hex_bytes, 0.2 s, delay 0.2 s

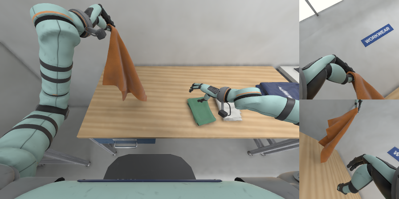R 229 429 344, -26 91 31, -58 -40 70, 50, tips 13 8 104, 18 70 105, 3 70 105. L -142 165 459, 33 72 62, 1 65 -76, 0, tips 13 -31 106, 19 -43 106, 4 -41 106. Base. Head 0 53. Camera 1531, 0 80 60, 100 0 0

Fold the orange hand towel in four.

8107F67FB8008008006238008008008008008008008008007FE8097F0800800800FFF800800800800800800800800800800800800800800
